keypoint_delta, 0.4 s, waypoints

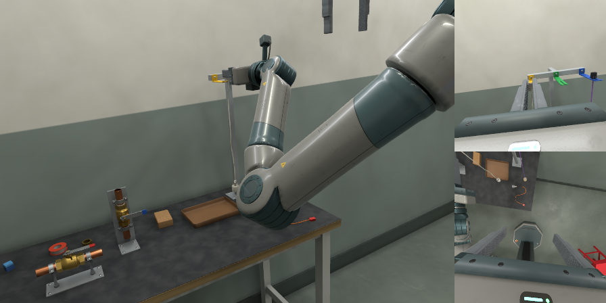R 349 -43 996, 0 100 0, 88 0 47, 128. L 0 57 1052, -47 0 88, 88 -1 47, 13. Camera 585, -3 29 96, 100 9 0

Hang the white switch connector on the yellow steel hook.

R500500500 L493501514490499494511499505
